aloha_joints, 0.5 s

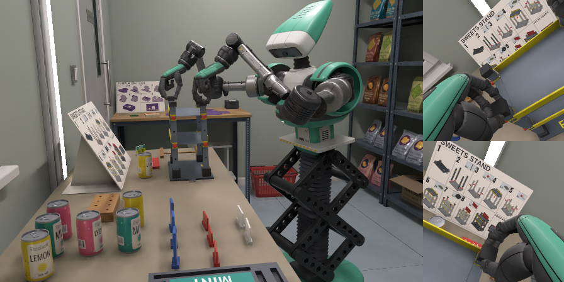R joints 91 46 -53 106 59 -98 66, 565 -177 1103, 7 17 -98, 96 -29 2, 20, tips 18 29 124, 26 65 126, 12 65 125, -10 43 56, -22 42 51. L joints 88 31 -50 109 57 -103 46, 515 64 1104, 4 1 -100, -97 24 -3, 10, tips 18 -36 123, 28 -70 126, 4 -50 120, -10 -43 56, -22 -41 51. Torso joints 217. Base. Camera 1006 1285 1229, -38 -90 -20, -92 39 -2
[1.541, 0.539, -0.868, 1.908, 0.999, -1.800, 0.807, 0.10, 0.018, -0.036, 0.123, 0.028, -0.070, 0.126, 0.004, -0.050, 0.120, -0.010, -0.043, 0.056, -0.022, -0.041, 0.051, 1.581, 0.810, -0.924, 1.846, 1.021, -1.715, 1.158, 0.21, 0.018, 0.029, 0.124, 0.026, 0.065, 0.126, 0.012, 0.065, 0.125, -0.010, 0.043, 0.056, -0.022, 0.042, 0.051, 0.217, 0.000, 0.000, 0.000]

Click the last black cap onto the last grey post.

[1.539, 0.538, -0.868, 1.909, 0.998, -1.796, 0.805, 0.19, 0.018, -0.031, 0.122, 0.028, -0.075, 0.126, 0.004, -0.055, 0.120, -0.010, -0.043, 0.056, -0.021, -0.041, 0.052, 1.576, 0.810, -0.924, 1.849, 1.021, -1.707, 1.158, 0.29, 0.018, 0.025, 0.124, 0.029, 0.069, 0.125, 0.010, 0.069, 0.125, -0.010, 0.043, 0.056, -0.021, 0.042, 0.050, 0.218, 0.000, 0.000, 0.000]
